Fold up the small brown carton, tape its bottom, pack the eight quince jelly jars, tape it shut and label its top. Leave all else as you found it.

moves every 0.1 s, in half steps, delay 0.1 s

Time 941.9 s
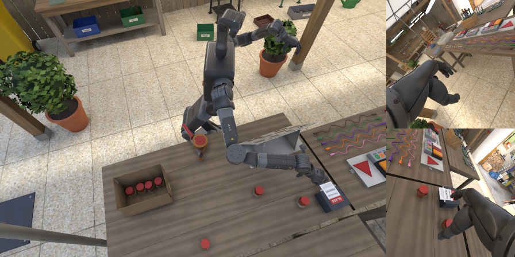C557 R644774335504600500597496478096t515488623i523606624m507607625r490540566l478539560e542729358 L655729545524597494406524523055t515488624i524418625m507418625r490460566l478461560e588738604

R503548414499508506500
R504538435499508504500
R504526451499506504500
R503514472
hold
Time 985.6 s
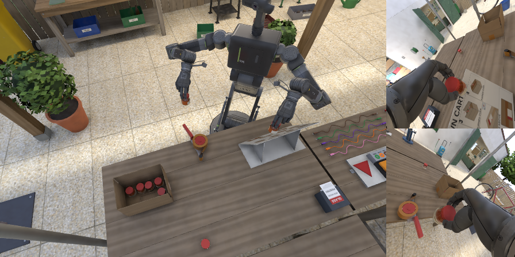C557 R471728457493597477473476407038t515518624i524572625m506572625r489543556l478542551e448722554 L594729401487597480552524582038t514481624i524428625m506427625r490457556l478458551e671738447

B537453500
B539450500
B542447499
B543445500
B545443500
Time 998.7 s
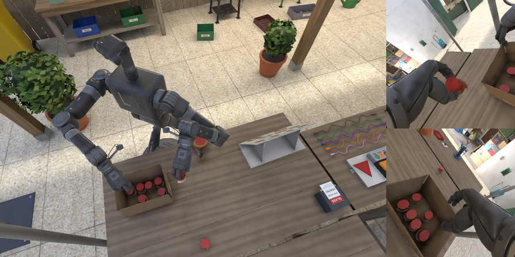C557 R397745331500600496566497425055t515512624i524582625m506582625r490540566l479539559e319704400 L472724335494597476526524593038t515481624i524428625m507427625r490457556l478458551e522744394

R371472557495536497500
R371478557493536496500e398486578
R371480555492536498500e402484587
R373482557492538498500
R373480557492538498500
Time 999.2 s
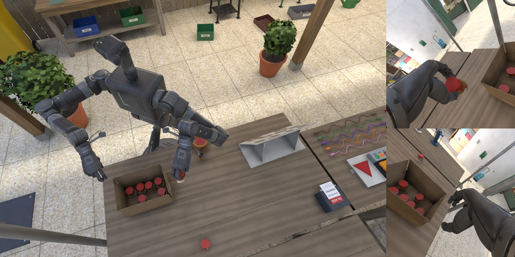C557 R365739345501599489539490408055t515512624i524582625m506582625r490540566l479539559e293701420 L472724335494597476526524593038t515481624i524428625m507427625r490457556l478458551e522744394

R373482557494536499500
R371480557494536499500
R369480556492538498500e448496611
R371480555492538498500
R371480555492538498500
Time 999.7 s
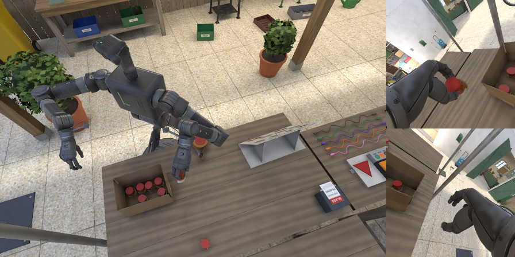C557 R334734358498598482508483402055t515512624i524582625m506582625r490540566l479539559e278702447 L472724335494597476526524593038t515481624i524428625m507427625r490457556l478458551e522744394

R371478557492536498500
R375480556494536499500
R387482549494532499500
R404486540494528499500
R426488531496520499500
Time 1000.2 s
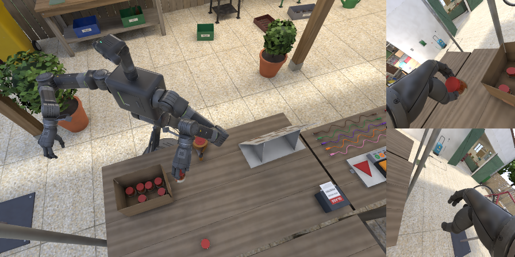C557 R305730370495597477479477405055t515512624i524582625m506582625r490540566l479539559e274703472 L472723335494597476526525593038t515481624i524428625m507427625r490457556l478458551e522744394

R445492524498516500500
R472494512
hold
hold
hold
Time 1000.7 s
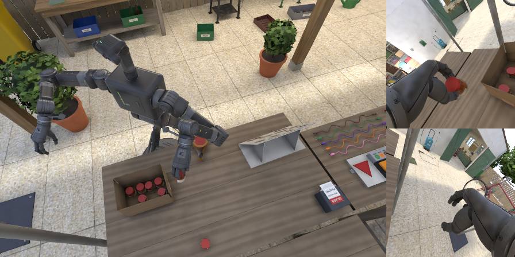C557 R298728374493597477473476407055t515512624i524582625m506582625r490540566l479539559e274703478 L472723335494597476526525593038t515481624i524428625m507427625r490457556l478458551e522744394

hold
R498500500
R499500498
hold
R499500498
R498500500
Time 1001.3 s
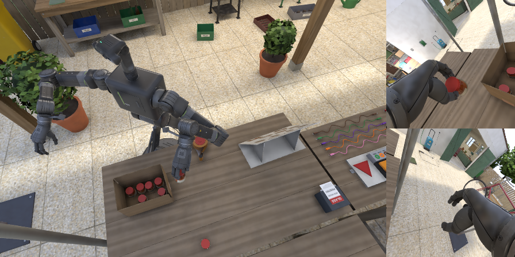C557 R298729373493597477473476407055t515512624i524582625m506582625r490540566l479539559e274703477 L472723335494597476526525593038t515481624i524428625m507427625r490457556l478458551e522744394

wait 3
Re500512498 Le500502500
Re499526494 Le499500498
Re500536490
Re500538490
Re500540490
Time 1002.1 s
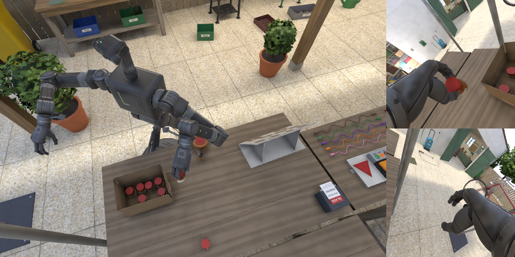C557 R298729373493597477473476407055t515512624i524582625m506582625r490540566l479539559e274709476 L472723335494597476526525593038t515481624i524428625m507427625r490457556l478458551e522744394

Re503540486
Re504546484
Re507548481
Re510556476
Re512556474
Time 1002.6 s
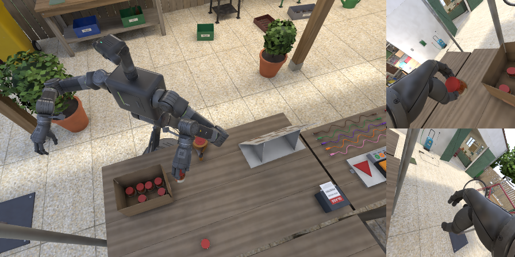C557 R298729373493597477473476407055t515512624i524582625m506582625r490540566l479539559e276721471 L472724335494597476526525593038t515481624i524428625m507427625r490457556l478458551e522744394

Re515558473
Re518560467
R500500500e524566461
Re526560461
hold
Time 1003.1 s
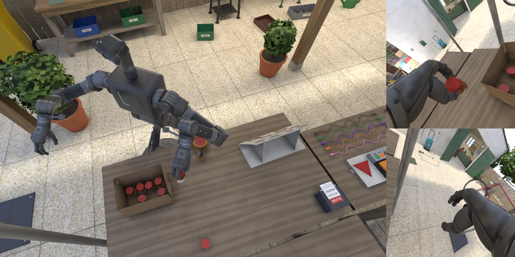C557 R298729373493597477473476407055t515512624i524582625m506582625r490540566l479539559e281736463 L472724335494597476526525593038t515481624i524428625m507427625r490457556l478458551e522744394

hold
hold
hold
L488476499502500500500
L474458498
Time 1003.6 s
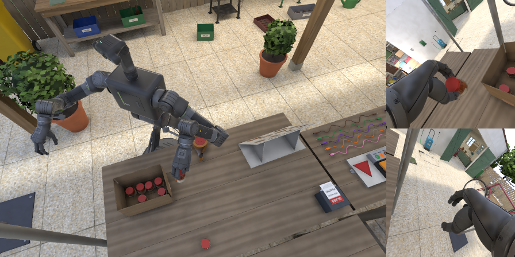C557 R298729373493597477473476407055t515512624i524582625m506582625r490540566l479539559e281737462 L471723335494597477526524594038t515481624i524428625m507427625r490457556l478458551e522743393

L448454495506500499500
L427468495509498498500
L429482495509498496500
R498500501 L446492495507498498500
L469496499
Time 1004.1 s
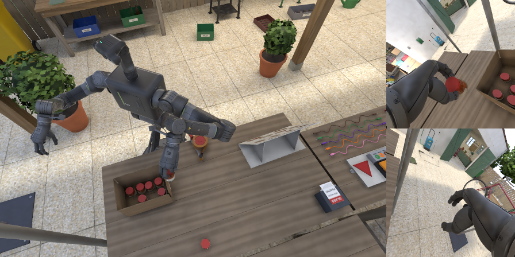C557 R298729373493597477473476407055t515512624i524582625m506582625r490540566l479539559e281737462 L457716334497598483525517595038t515481624i524428625m507427625r490457556l478458551e529714387

hold
hold
L500498500500500502500
hold
hold
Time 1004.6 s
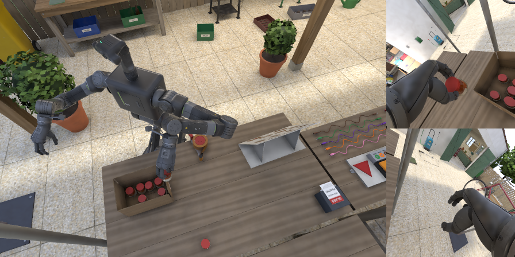C557 R298729373493597477473476407055t515512624i524582625m506582625r490540566l479539559e281737462 L456716334495598483525517595038t515481624i524428625m507427625r490457556l478458551e530711387

Le497508495
Le491518487
Le488528483
Le481534477
L500498500e476540473
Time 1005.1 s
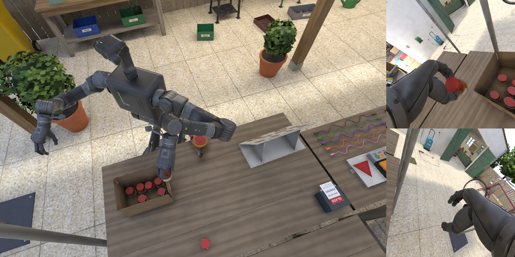C557 R298729373493597477473476407055t515512624i524582625m506582625r490540566l479539559e281737462 L456716334495598483525517595038t515481624i524428625m507427625r490457556l478458551e527716384

Le470546470
Le472542472
Le480526481
hold
hold
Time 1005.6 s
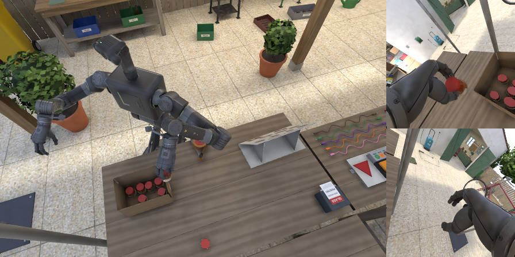C557 R298729373493597477473476407055t515512624i524582625m506582625r490540566l479539559e281737462 L456716334495598483525517595038t515481624i524428625m507427625r490457556l478458551e522725379

L498498501
L484508500502500499500e511474505
L466522498504500499500e515454506
L450538496507498498500e501462488
L439546495507498498500e469506459
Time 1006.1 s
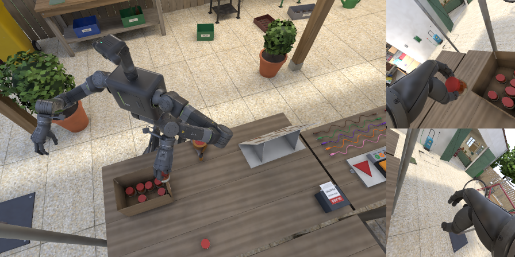C557 R298729373493597477473476407055t515512624i524582625m506582625r490540566l479539559e281737462 L451721333497599486524514596038t515481624i524428625m507427625r490457556l478458551e523718379

L427552495509498498500e438538435
L419558493511498498500e431542436
L416564492511498498500e432528442
L418562492509498498500e434526451
L425558494509498498500e434530457
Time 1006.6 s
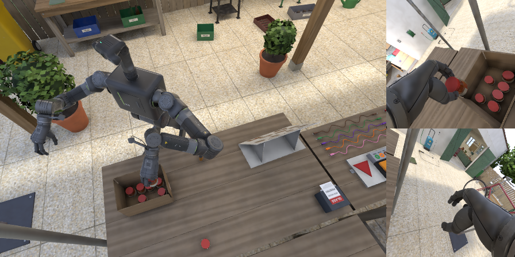C557 R298729373493597477473476407055t515512624i524582625m506582625r490540566l479539559e281737462 L432736331499600494523506597038t515481624i524428625m507427625r490457556l478458551e507726364

L435550496509498498500e445518466
L449540498507498498500e459508475
L462526497504498499500
L478516499
hold
